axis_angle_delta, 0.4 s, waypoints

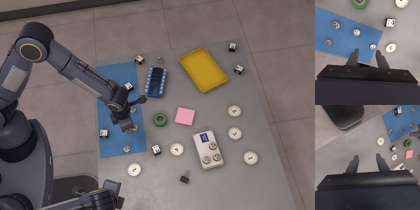R 424 -135 241, 0 32 -95, 37 88 29, 48. L 479 158 145, 0 0 -100, 24 -97 0, 47. Base. Camera 610 -423 1326, 0 49 -87, 99 -13 -7

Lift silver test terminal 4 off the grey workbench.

right position: 0.9 2.4 -2.4; rotation: 0.65 0.35 -0.68 25.7; gripper: 4.8
left position: -2.5 -3.8 -7.9; rotation: -0.04 0.00 1.00 8.6; gripper: 4.5
base: 0.0 0.0 0.0
